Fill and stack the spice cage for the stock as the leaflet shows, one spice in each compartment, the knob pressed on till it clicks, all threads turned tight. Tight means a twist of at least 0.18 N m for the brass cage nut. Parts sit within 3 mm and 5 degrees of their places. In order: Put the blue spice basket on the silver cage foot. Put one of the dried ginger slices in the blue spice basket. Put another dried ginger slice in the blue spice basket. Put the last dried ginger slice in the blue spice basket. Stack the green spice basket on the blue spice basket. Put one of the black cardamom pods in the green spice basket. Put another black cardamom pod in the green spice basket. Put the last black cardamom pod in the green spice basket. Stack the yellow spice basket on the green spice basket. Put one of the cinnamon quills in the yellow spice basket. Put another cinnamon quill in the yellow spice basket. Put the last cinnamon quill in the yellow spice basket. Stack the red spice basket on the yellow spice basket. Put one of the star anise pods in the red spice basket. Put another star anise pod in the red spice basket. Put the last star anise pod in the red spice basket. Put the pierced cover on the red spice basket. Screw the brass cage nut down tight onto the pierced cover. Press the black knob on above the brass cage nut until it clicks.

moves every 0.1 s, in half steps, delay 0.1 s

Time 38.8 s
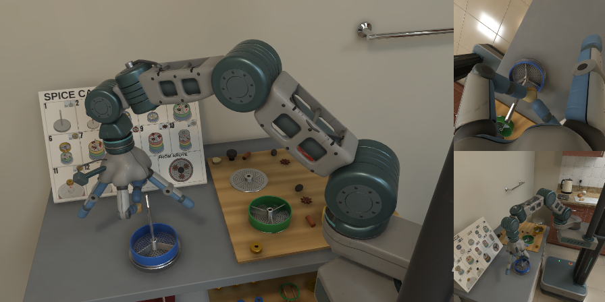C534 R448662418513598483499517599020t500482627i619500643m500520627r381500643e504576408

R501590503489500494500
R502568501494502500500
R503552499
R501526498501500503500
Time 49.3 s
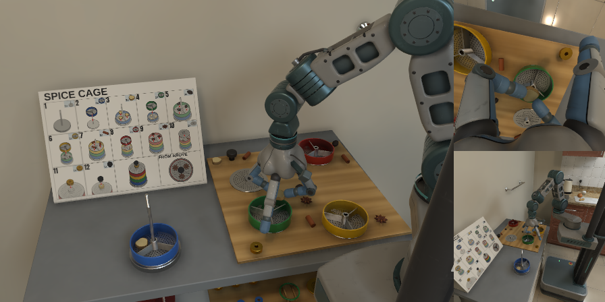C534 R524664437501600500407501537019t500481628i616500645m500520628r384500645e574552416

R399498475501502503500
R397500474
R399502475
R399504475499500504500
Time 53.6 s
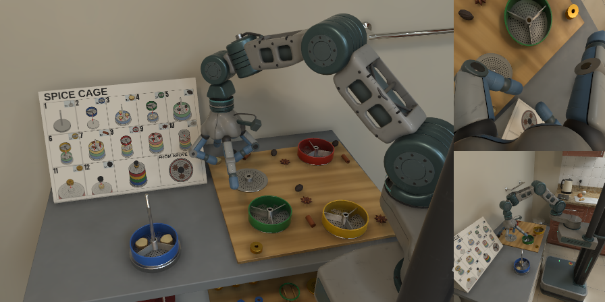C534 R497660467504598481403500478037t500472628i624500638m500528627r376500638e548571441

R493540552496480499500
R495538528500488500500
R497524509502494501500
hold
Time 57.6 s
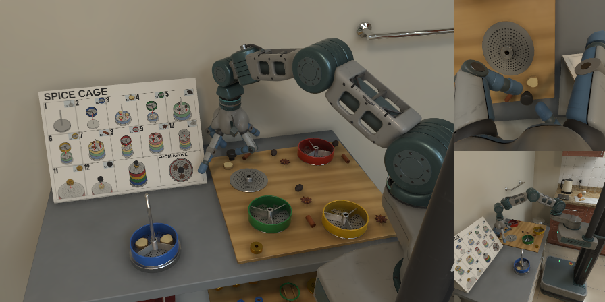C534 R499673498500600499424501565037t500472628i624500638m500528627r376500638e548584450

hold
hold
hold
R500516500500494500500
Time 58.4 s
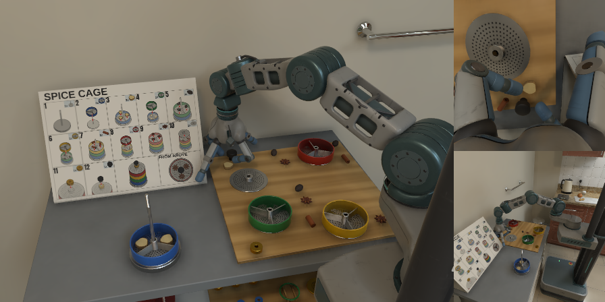C534 R498683499500600500424500564036t500473627i623500639m500528627r377500639e545590451

R500528500i495500504r505500504
R502516501i496500503
Rt500501500i497500502r503500502
Ri497500502r503500502
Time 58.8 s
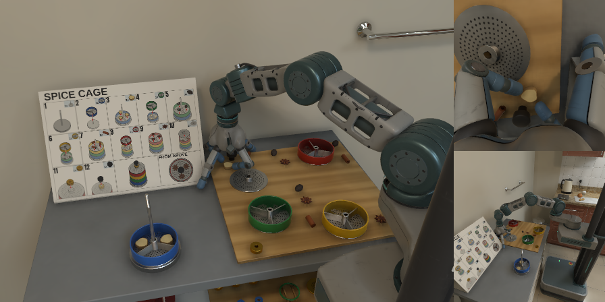C534 R498687499500600500424500564034t500474627i618500643m500527627r382500643e544592452

Rt500500501i506500495r494500495
Rt500501500i504500497m500499500r496500497
Rt500505500i506500495m500496500r494500495
Rm500496501
Rt500505500m500496500
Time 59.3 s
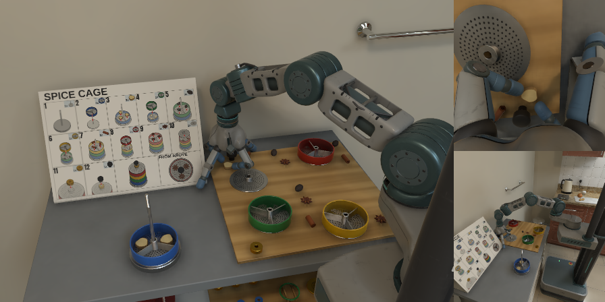C534 R498686499500600500424500564029t500477627i623500639m500525627r377500639e544592452

Rt500505500m500495500
Rt500505500m500495500
Rt500505500m500495500
Rt500500499i499500501m500500499r501500501
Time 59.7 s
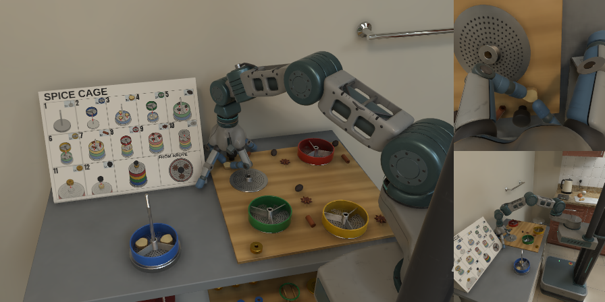C534 R498686499500600500424500564020t500482627i624500638m500520627r376500638e544592451

Ri496500504m500499498r504500504
Ri494500505r506500505
hold
hold
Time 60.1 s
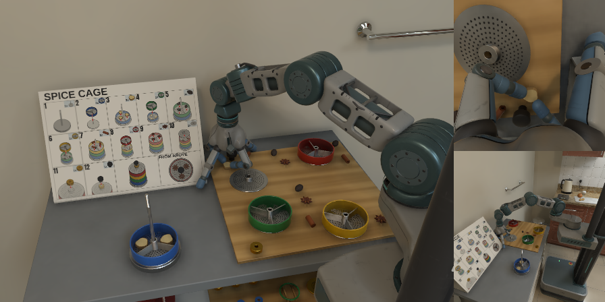C534 R498686499500600500424500564020t500481627i620500642m500520627r380500642e544592452

R500476500i498500502r503500502
R500448500
R500418500i498500501
R501400498i501500499
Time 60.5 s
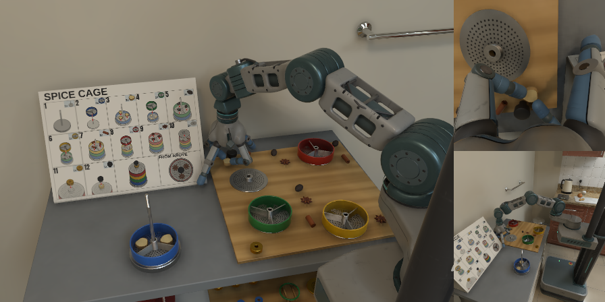C534 R498681499500600500423500564020t500481627i617500644m500520627r384500644e545589451

R500392500i501500499e515460486
R500390500i499500501
R500390500
R498392499500498500500
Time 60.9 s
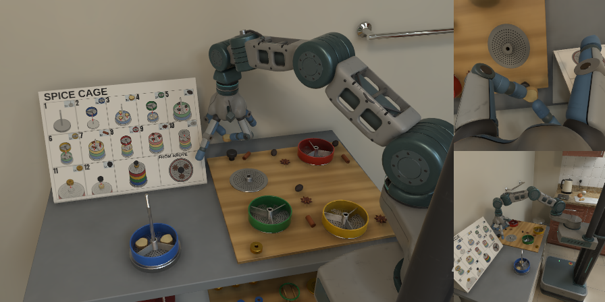C534 R498656499500600500424500564020t500481627i617500644m500520627r384500644e548578447

R499406497500494500500
R497424491498488499500
R485440468498478499500i500500499
R475452443501468498500
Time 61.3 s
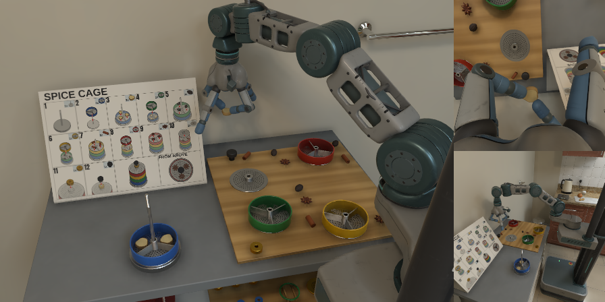C534 R498638498499600500421499561020t500481627i616500645m500520627r384500644e548574446

R463464420501462498500
R457474408500460500500
R455484401498460499500
R456490399498462499500
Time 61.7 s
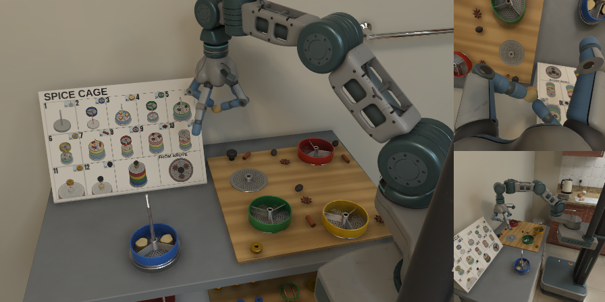C534 R491630482499600501407499538020t500481627i616500644m500520627r384500644e547568437

R454496398500462500500i501500500
R455498401500464500500e486494460
R456500399498464499500i500500501
R455504401498464499500
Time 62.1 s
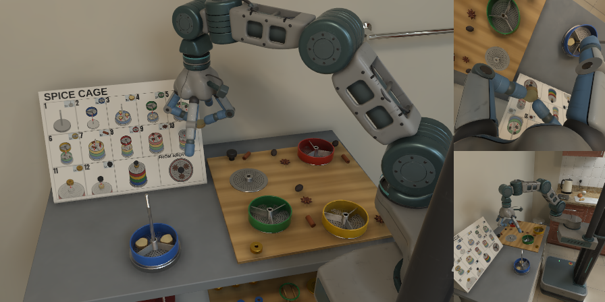C534 R481629460500600501401500510020t500481627i617500644m500520627r384500644e545564427

R453508400500464500500
R456512399500464500500i502500498
R456516399498462499500i503500497
R456518403498462499500i502500498
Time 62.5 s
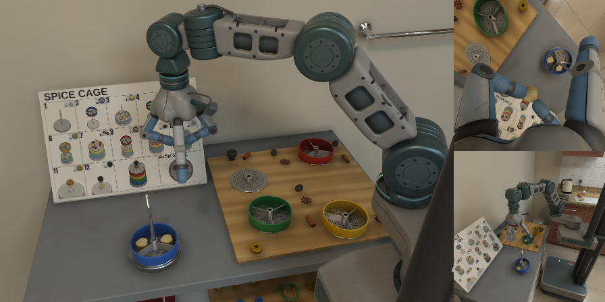C534 R470631436500600500402500480020t500481627i617500644m500520627r384500644e539564416

R456526403500460500500i498500501
R460532406500460500500
R465542423500462500500
R473554442503468499500
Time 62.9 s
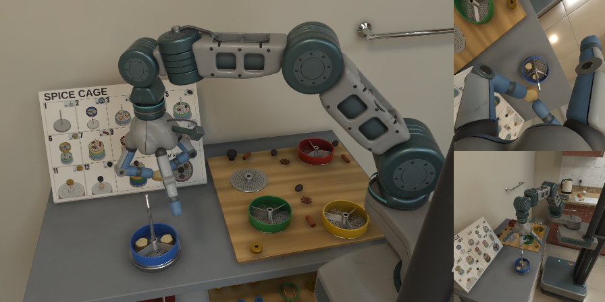C534 R461637416501600500412501452020t500481627i616500644m500520627r384500644e531566408

R485566468509478497500
R494578485518490496500
R499592496528496492500
R501604498533498490500
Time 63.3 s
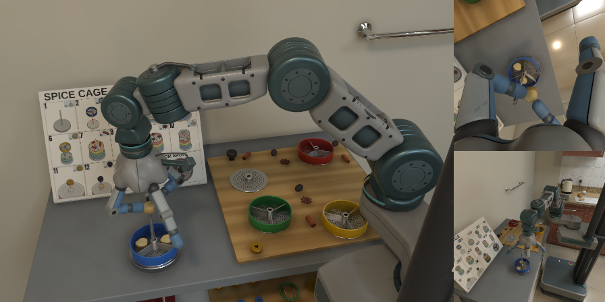C534 R458652410504599509420508441020t500481627i616500645m500520627r384500644e524571400

R501602498526500492500e451550456
R502594501516502495500e468550475
R503572503509502499500e477540488
R503552503e486528497
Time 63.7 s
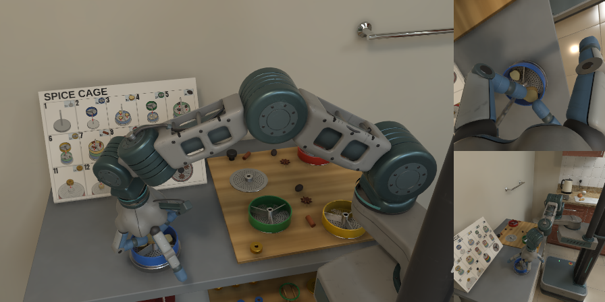C534 R458671410509597524421521442020t500481627i616500645m500520627r384500644e516579394

R501528503
hold
hold
hold
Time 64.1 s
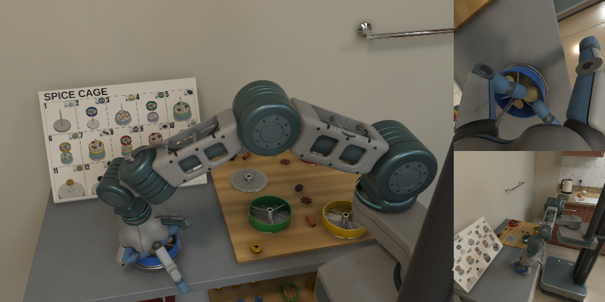C534 R458678410509596526421523443020t500481627i616500645m500520627r384500644e515583393

R499498504
hold
hold
R501500503t500499500m500501500
Rt500497500m500503500
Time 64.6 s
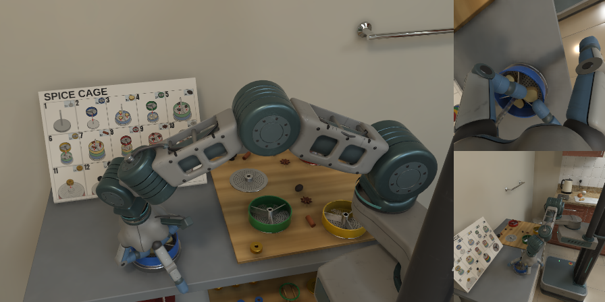C534 R458678410509596526421523443020t500481627i616500645m500520627r384500644e515583393

Rt500497500m500502500
Ri504500497r496500497
Rt500499501i506500495m500501501r494500495
Ri506500495r494500495
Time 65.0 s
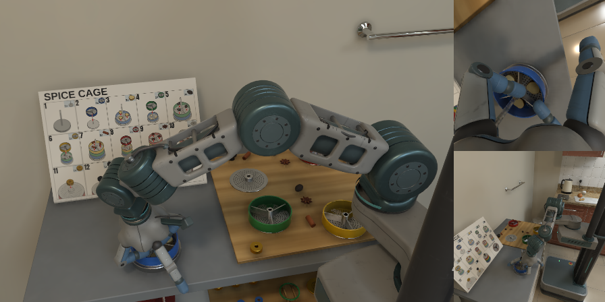C534 R458678410509596526421523443025t500478627i616500644m500522627r383500644e515583393

Ri505500496r495500496
Rt500499500
hold
R501496503
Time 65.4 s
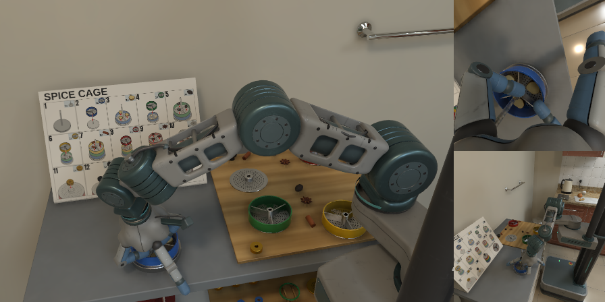C534 R458678410509596526421523443026t500477628i623500638m500523627r376500638e515583393

R501474503
R499446502497500501500
R499420502492500504500
R501404504484500505500
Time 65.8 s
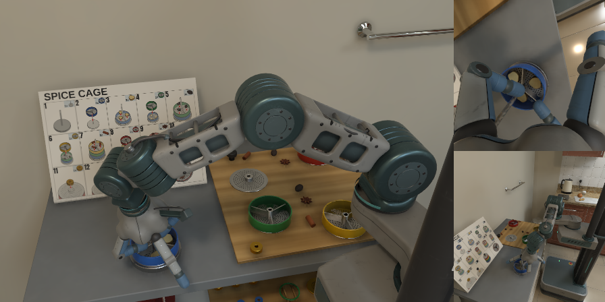C534 R458671410509596526421522443027t500477628i624500638m500523627r376500638e516580393

R502396507474500508500
R500396506469498511500e553468556
R493402515470494509500
R485412525477490505500
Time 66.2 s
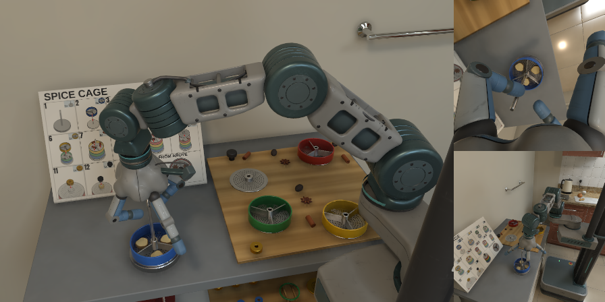C534 R458649411502600508421507439027t500477628i624500638m500523628r376500638e525570401

R475436538487488502500
R468464546494486500500
R459494560499484502500
R449518570503480505500
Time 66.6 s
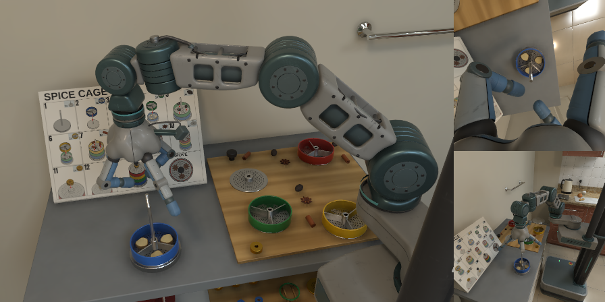C534 R452637419500600500427500432027t500477628i624500638m500523628r376500638e525570409

R449542570512480515500
R455560565523482525500
R468574552527484532500
R476582540527486532500
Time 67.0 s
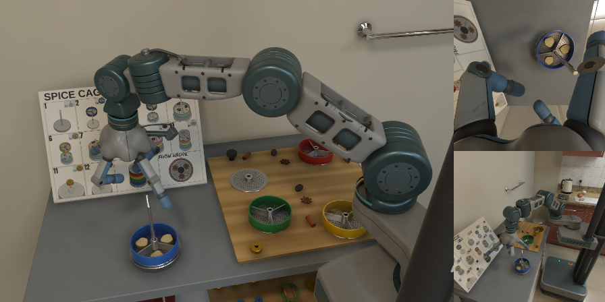C534 R442647434487599510437500422027t500477628i624500638m500523628r376500638e519576412

R486588523520490523500
R494584506510494514500
R498568499504498508500e501530503
R501548498
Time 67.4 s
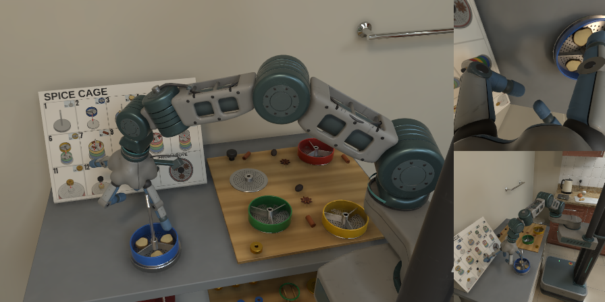C534 R439665438473594519442500418027t500477628i624500638m500523628r376500638e523580413

R501524498501500503500
R501510498
hold
hold
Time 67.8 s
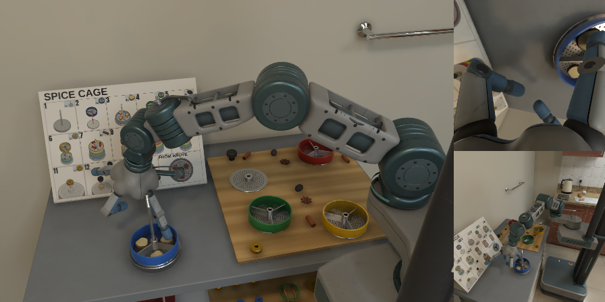C534 R439669438472594520442500418027t500477628i624500638m500523628r376500638e523583413

R500504500
R498510499
R495508503
R492502506
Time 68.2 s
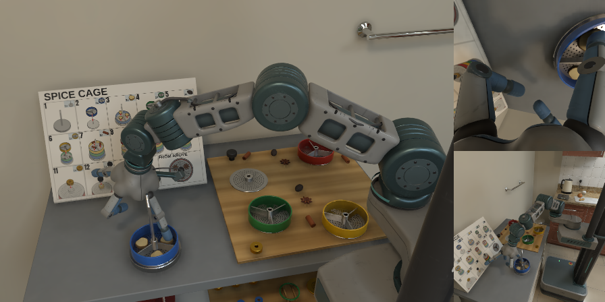C534 R438671439472594520442500418027t500477628i624500638m500523628r376500638e522584413

R494490504
R497478501
R500470500
R500472500
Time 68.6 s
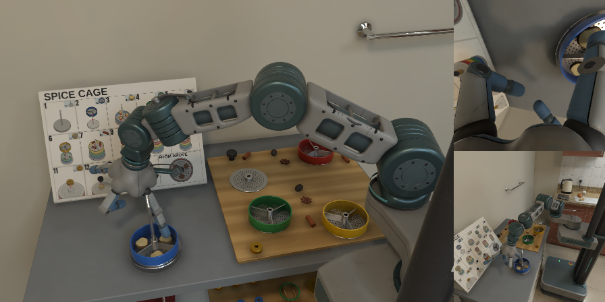C534 R437668439472594520442500418027t500477628i624500638m500523628r376500638e522583413

R500482500
hold
hold
hold
R511480506500502500500
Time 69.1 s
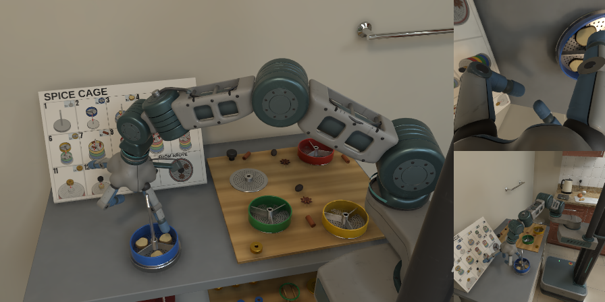C534 R437665439472594520442500418027t500477628i624500638m500523628r376500638e523581413

R523462514501506498500
R548454527496508494500
R568458535490510486500
R585466543480512477500
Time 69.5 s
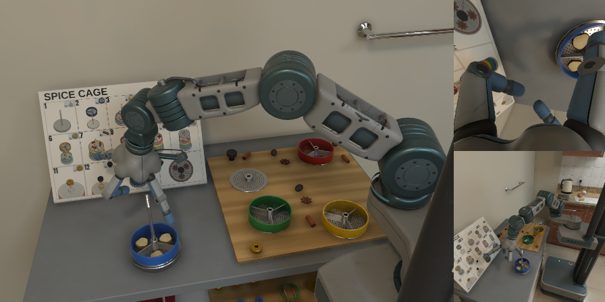C534 R445657443475595519439500421027t500477628i624500638m500523628r376500638e529575416

R592474539473512468500
R598482535474512470500e525494546
R600484529479510476500e539492540
R604488522486510485500e561480527
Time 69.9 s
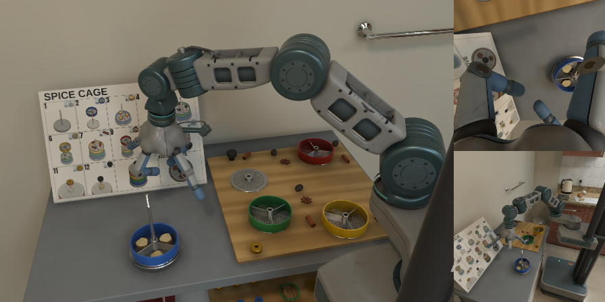C534 R465652450495600504432500427027t500477628i624500638m500523628r376500638e536572424

R607492515494510494500
R608496506499510497500
R607496502498512499500
R604500497498512499500
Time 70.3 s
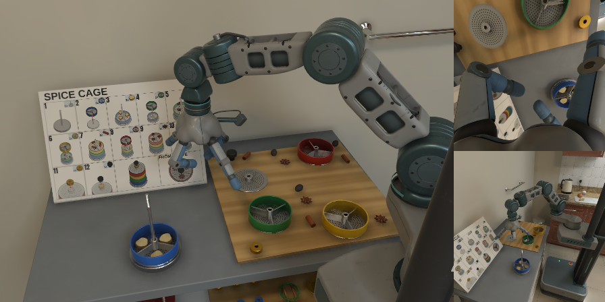C534 R485651453499600501428500431027t500477628i624500638m500523628r376500638e549566425

R606504493498510499500
R606506487499510502500
R604508480501510504500
R604512473499512508500
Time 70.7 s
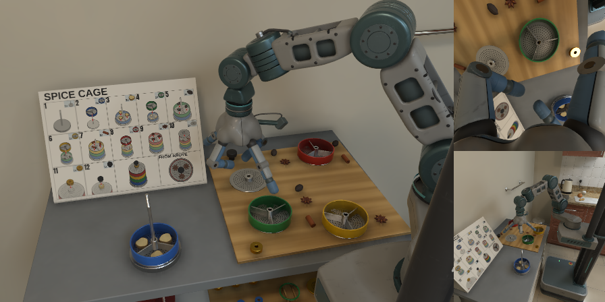C534 R507652451498600501422499437027t500477628i624500638m500523628r376500638e568558422

R599518468499512508500
R590528465500510506500
R577534467501510504500
R555538474499510502500
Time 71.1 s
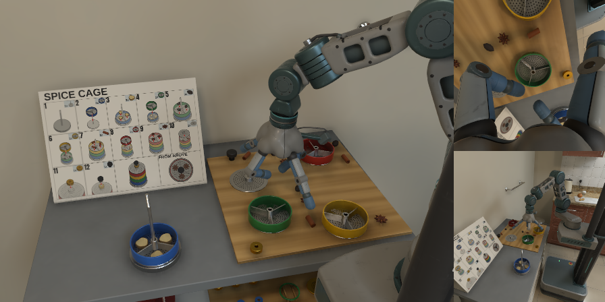C534 R528656445492600502417495444027t500477628i624500638m500523628r376500638e587552415

R533538484
R513524494
R503508499500502500500
hold
